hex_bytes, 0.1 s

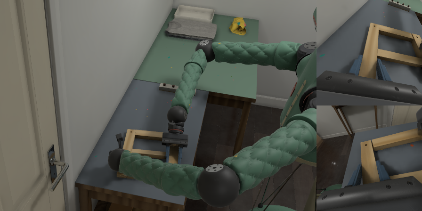R 131 1138 1272, -6 58 -81, -100 0 8, 40. L -72 1138 1295, 6 60 80, 100 0 -8, 40. Camera 1156, 3 56 83, 100 -6 0

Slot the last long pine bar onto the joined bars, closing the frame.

80880D7F8800800800BB3800800800800800800BB4
